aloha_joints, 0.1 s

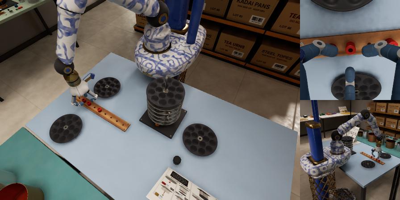R joints 28 49 6 100 -8 32 -70, 491 -188 827, -2 1 -100, 60 80 -1, 43, tips 0 -30 133, 26 15 133, -25 15 133. Torso joints 582. Base. Camera 721 378 1515, -48 -32 -82, -52 85 -3
[0.485, 0.854, 0.097, 1.749, -0.139, 0.565, -1.230, 0.30, 0.000, -0.030, 0.133, 0.026, 0.015, 0.133, -0.025, 0.015, 0.133, 0.582, 0.000, 0.000, 0.000]

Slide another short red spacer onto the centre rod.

[0.483, 0.865, 0.094, 1.750, -0.142, 0.548, -1.227, 0.30, 0.000, -0.030, 0.133, 0.026, 0.015, 0.133, -0.025, 0.014, 0.133, 0.582, 0.000, 0.000, 0.000]
